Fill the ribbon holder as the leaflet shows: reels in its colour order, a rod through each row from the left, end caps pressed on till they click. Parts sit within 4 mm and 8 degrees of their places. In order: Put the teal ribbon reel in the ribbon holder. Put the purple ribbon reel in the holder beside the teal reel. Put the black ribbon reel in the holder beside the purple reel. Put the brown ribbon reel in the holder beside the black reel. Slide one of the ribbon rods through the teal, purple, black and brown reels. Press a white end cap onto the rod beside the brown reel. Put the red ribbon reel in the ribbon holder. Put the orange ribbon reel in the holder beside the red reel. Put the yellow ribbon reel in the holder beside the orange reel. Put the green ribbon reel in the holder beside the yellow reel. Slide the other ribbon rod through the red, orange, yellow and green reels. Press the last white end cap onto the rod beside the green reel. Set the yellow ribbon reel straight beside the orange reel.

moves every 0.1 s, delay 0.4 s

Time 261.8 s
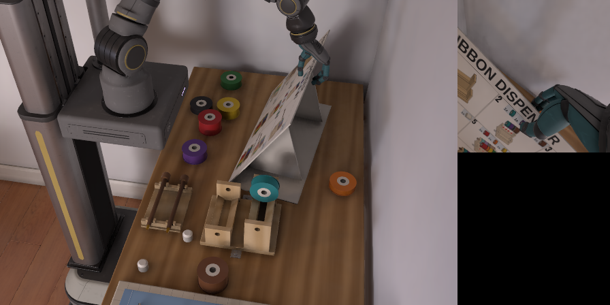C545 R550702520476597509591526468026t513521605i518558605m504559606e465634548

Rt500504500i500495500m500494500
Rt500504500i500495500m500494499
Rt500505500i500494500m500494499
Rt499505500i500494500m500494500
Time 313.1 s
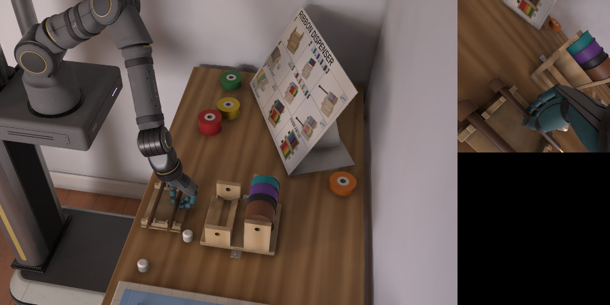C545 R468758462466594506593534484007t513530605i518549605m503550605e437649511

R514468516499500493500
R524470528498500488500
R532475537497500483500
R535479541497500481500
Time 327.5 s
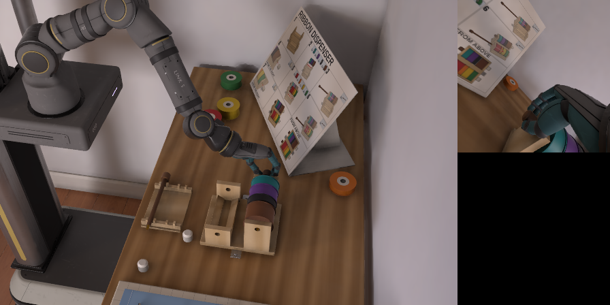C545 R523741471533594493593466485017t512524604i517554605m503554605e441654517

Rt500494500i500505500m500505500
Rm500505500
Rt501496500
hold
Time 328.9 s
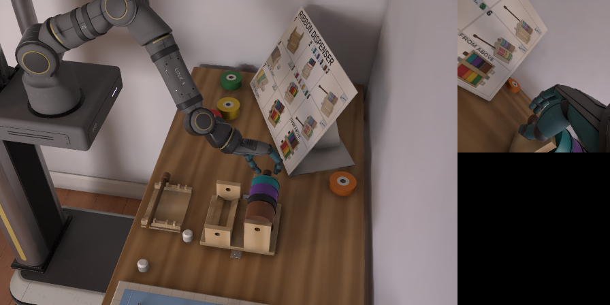C545 R524741476533594494593466484032t513517604i517561605m503562605e441653519

R498501490
R498500493
hold
hold
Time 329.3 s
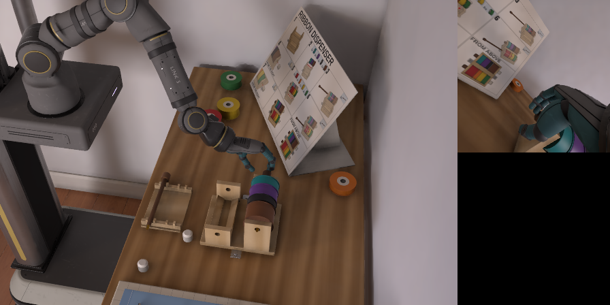C545 R520742477534594494593466484032t513517604i517561605m503562605e441652521

hold
R496485503
R491472508500502500500
R487467511501508501500
R486473512503515502500
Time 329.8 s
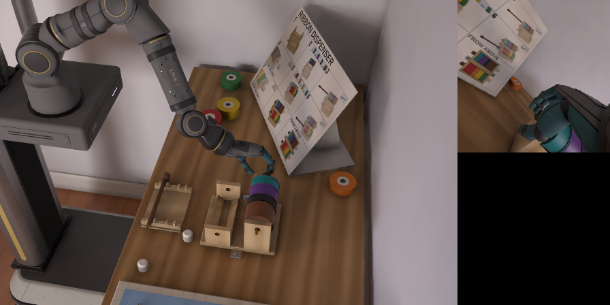C545 R519742475534594495593466484032t513517604i517561605m504562605e441653520

R488481511504520503500
R488486510505521504500
R489489511505522504500
R489490510505522504500
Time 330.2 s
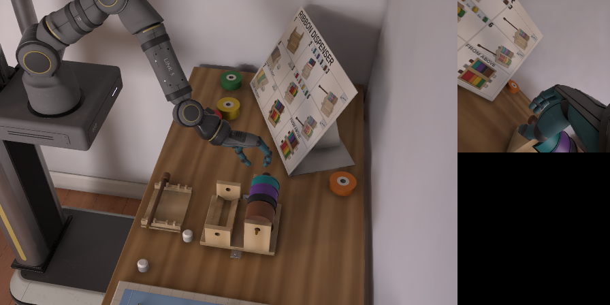C545 R517735477533594494592466481032t513517604i517561605m504562605e436646522

R490490510504522503500
R490490510504522503500
R490489510504522503500
R490489510504522504500
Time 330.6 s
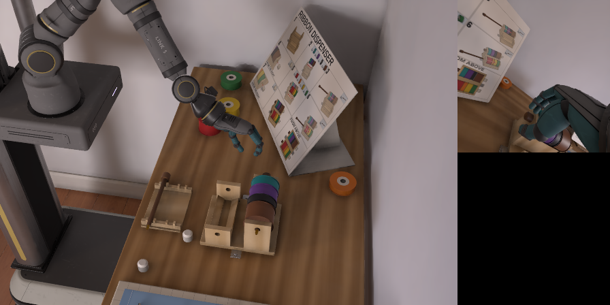C545 R512729481527596491585472456032t513517604i517561605m503562605e430639530

R492491508503519503500
R494493506502515502500
R497496502501508501500
hold
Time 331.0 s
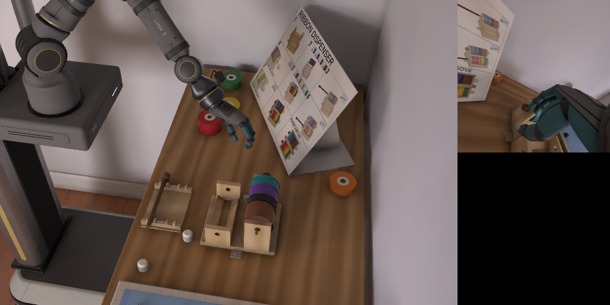C545 R508725485521597490570478432032t513517604i517561605m503562605e426639542

hold
R500500499
hold
hold
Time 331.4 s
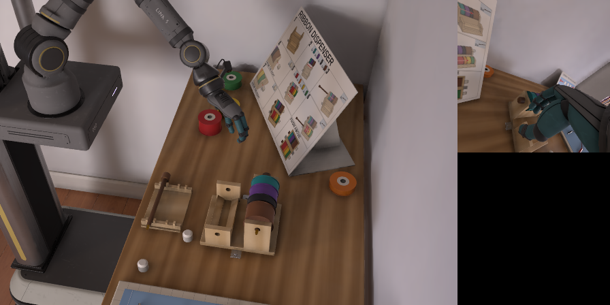C545 R505722487516598490556482419032t513517604i517561605m503562605e424641549

hold
hold
R500500498
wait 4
B503494500
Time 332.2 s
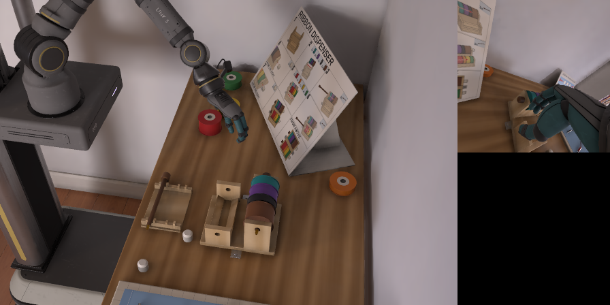C545 R505722487516598490556482419032t513517604i517561605m503562605e424641549

B508484500
B513472500
B518461500
B522452500
B525446500
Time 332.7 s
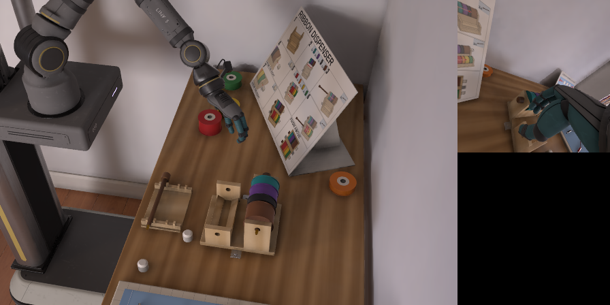C545 R505722486516598490556482419032t513517604i517561605m503562605e425641548

B527441500
B529439500
B529440500
B527444500
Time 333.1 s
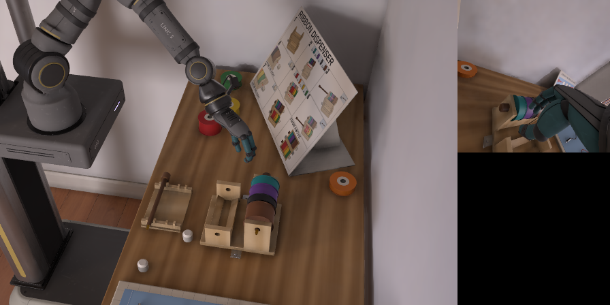C545 R510722467516598490556482419032t513517604i517561605m503562605e429641532

B523449500
B520457500
B515467500
B510478500
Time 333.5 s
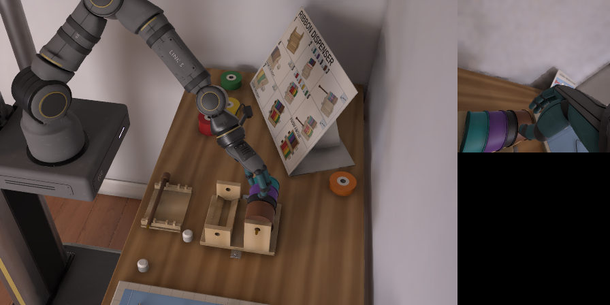C545 R517723441516598490556483419032t513517604i517561605m503562605e436641506

B505490500
hold
hold
hold
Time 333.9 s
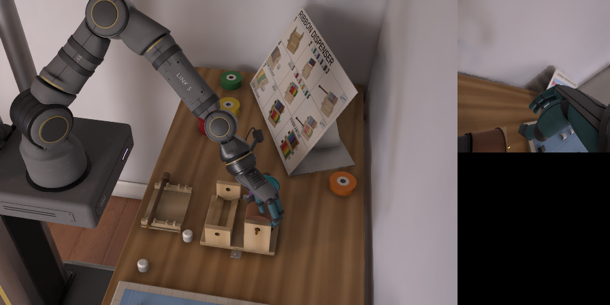C545 R522723423516598490556483419032t513517604i517561605m503562605e441641486

hold
hold
hold
R486500502501505501500t500498500i501502500m500502500
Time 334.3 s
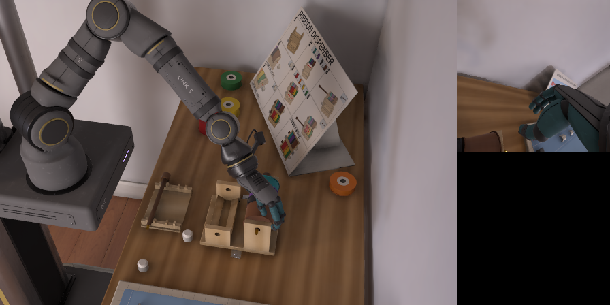C545 R522722422516598490556482419032t513517604i517561605m503562605e442641484

R471501504502510501500
R457503507503515502500
R452506509504518503500
R451511511504520504500
R453516512504520503500
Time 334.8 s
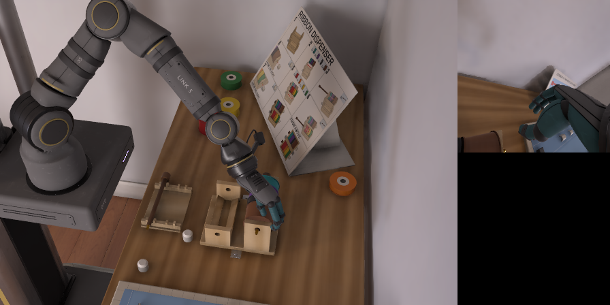C545 R521723422516598490555483418033t513517604i517562605m503562605e441641484

R456521514504520503500
R459525515504520503500
R463530516505520504500
R466535516505520504500
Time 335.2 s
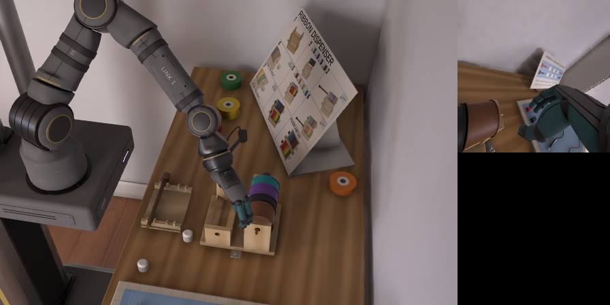C545 R504725425511599492537488408036t513515604i518563605m503564605e433640492

R470539517505520504500
R473541517504519504500
R478536515503516503500
R484528512503512502500
